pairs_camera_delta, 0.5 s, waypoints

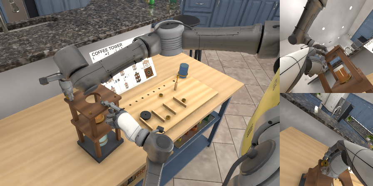R -273 9 771, -2 76 65, -51 -57 65, 19, tips 16 32 134, 25 69 136, 7 66 134, -11 44 69. L -121 103 776, -76 7 65, 41 83 39, 0, tips 27 -85 102, 32 -119 131, 5 -44 70, -11 -40 63. Base. Camera 836, 2 -76 -65

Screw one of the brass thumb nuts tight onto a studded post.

R: position x=+0 y=-4 z=+2 rotation rx=+1.6 ry=-46.0 rz=-39.4 grip=-1 thumb thumb_x=+0 thumb_y=+1 thumb_z=+0 index index_x=+1 index_y=-2 index_z=+0 middle middle_x=+0 middle_y=+1 middle_z=+1 ring ring_x=+0 ring_y=+0 ring_z=+3 | L: position x=+0 y=+3 z=+4 rotation rx=-0.9 ry=+0.2 rz=-0.4 thumb thumb_x=+0 thumb_y=+0 thumb_z=+0 index index_x=-2 index_y=+18 index_z=+6 middle middle_x=+0 middle_y=+0 middle_z=-1 ring ring_x=+0 ring_y=+0 ring_z=+0 | base forward=+0 left=+0 turn_left=+0.0
